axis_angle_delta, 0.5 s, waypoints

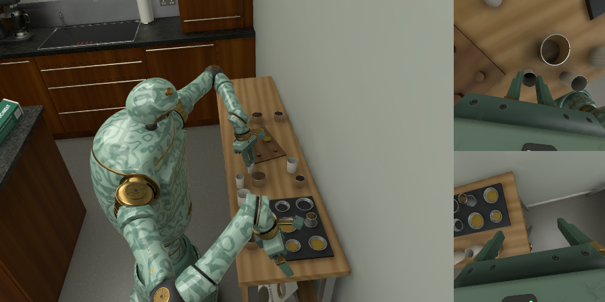R 502 -297 184, 38 7 -92, 18 -98 0, 110. L 375 251 60, 21 -13 -97, -50 -87 1, 27. Base. Camera 453 -898 1028, -12 78 -62, 99 10 -6

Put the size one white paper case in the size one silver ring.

right position: 0.0 -0.1 -0.1; rotation: 0.25 0.69 -0.68 0.5
left position: 3.0 -3.6 5.9; rotation: -0.11 -0.40 -0.91 0.4; gripper: 2.5
base: 0.0 0.1 0.0
